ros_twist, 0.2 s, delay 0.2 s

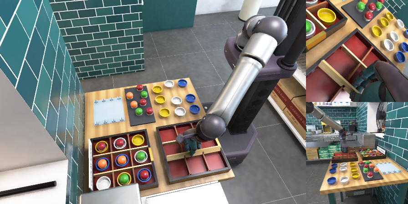R 457 456 56, -4 34 -94, 21 -92 -34, 0, tips 16 38 124, 22 53 126, 5 53 125, -12 49 122, -27 50 110. Base. Camera 659 815 831, -8 -64 -77, -99 13 0

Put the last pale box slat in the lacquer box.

twist: {linear: {x: -0.001, y: 0.002, z: -0.004}, angular: {x: -0.47, y: -0.03, z: 0.00}}
gripper: {position: 0.000}
thumb: {thumb_x: 0.000, thumb_y: 0.000, thumb_z: 0.000}
index: {index_x: 0.000, index_y: 0.000, index_z: 0.000}
middle: {middle_x: 0.000, middle_y: 0.000, middle_z: 0.000}
ring: {ring_x: 0.000, ring_y: 0.000, ring_z: 0.000}
little: {little_x: 0.000, little_y: 0.000, little_z: 0.000}
cmd_vel: {linear: {x: 0.000, y: 0.000}, angular: {z: 0.00}}
